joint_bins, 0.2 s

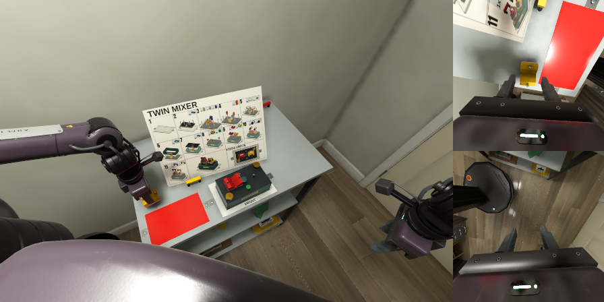R joints 115 77 -120 131 -82 0 79, 342 -301 192, 0 0 -100, 90 -44 0, 50. L joints 103 86 -133 121 -63 -14 -100, 313 367 72, 0 0 -100, -65 -76 0, 54. Torso joints 840. Base. Head 17 53. Camera 124 22 692, 57 18 -80, 30 -95 0

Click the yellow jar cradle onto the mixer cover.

128 128 128 128 128 128 128 116 117 119 124 120 144 126 124 126 128 128 128 128 128 128
